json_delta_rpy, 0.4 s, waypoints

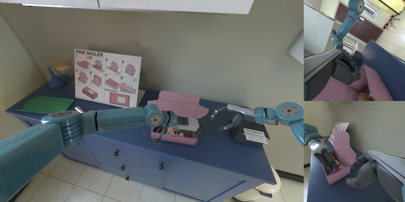R 526 -209 908, -26 57 -78, 85 52 10, 34, tips 15 23 124, 21 71 126, 4 72 125. L 489 -112 874, 31 -40 -86, 2 91 -42, 9, tips 16 -37 122, 21 -59 124, 4 -63 124. Base. Head 10 44. Camera 151 14 1362, 71 13 -69, 18 -98 0

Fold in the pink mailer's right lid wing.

{"right": {"position": {"x": 86.2, "y": 25.6, "z": 12.8}, "rotation": {"roll": 7.3, "pitch": 10.7, "yaw": -11.4}, "thumb": {"thumb_x": 0.2, "thumb_y": -0.2, "thumb_z": 0.3}, "index": {"index_x": 0.0, "index_y": -0.1, "index_z": 0.2}, "middle": {"middle_x": 0.0, "middle_y": 0.2, "middle_z": 0.1}}, "left": {"position": {"x": 0.8, "y": -0.4, "z": -16.4}, "rotation": {"roll": 0.0, "pitch": 0.0, "yaw": 0.1}, "grip": 0.23, "thumb": {"thumb_x": -1.0, "thumb_y": 8.1, "thumb_z": 2.1}, "index": {"index_x": 0.0, "index_y": -6.7, "index_z": 2.1}, "middle": {"middle_x": 0.0, "middle_y": -2.4, "middle_z": 0.8}}}
